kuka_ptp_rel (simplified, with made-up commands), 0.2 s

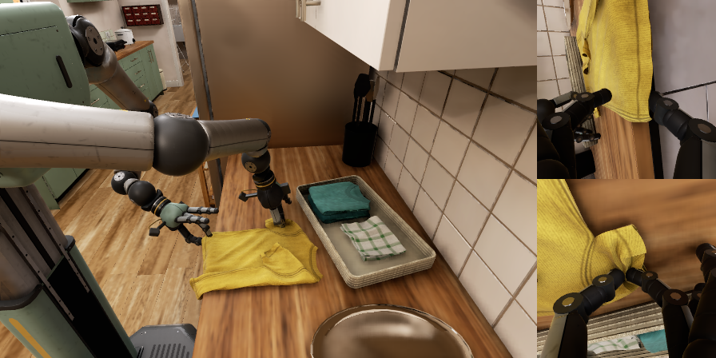R joints 72 -15 -106 52 -63 -21 71, 559 141 930, 28 2 -96, 9 99 5, 0, tips 0 -11 145, 23 78 145, 0 6 147, -23 84 143. L joints 5 47 -95 115 59 -18 22, 329 91 923, 80 -39 -45, -41 19 -89, 36, tips 0 30 144, 23 -102 130, 0 -24 146, -23 -102 130. Torso joints 921. Base. Camera 524 -529 1524, 0 84 -55, 100 -3 -4

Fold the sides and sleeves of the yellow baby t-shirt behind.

L: PTP_REL {A1 -0.37, A2 0.08, A3 -0.11, A4 0.39, A5 0.39, A6 0.17, A7 -0.51}
L: GRIP(31.5)
L: SET_thumb({thumb_x 0.0, thumb_y -1.4, thumb_z 1.3})
L: SET_index({index_x 0.0, index_y -1.9, index_z -1.0})
L: SET_middle({middle_x 0.0, middle_y -0.1, middle_z 1.2})
L: SET_ring({ring_x 0.0, ring_y -1.2, ring_z -2.4})
